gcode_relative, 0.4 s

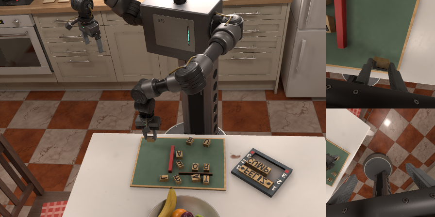R 371 -302 1191, 0 0 -100, -34 -94 0, 110. L 492 25 824, 0 0 -100, 31 -95 0, 35. Camera 1389 721 1999, -62 -42 -66, -48 87 -10

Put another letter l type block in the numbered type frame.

T2 G91 G1 X-9.5 Y97.5 Z5.6 A0.5 B-0.2 C10.1 S29.0
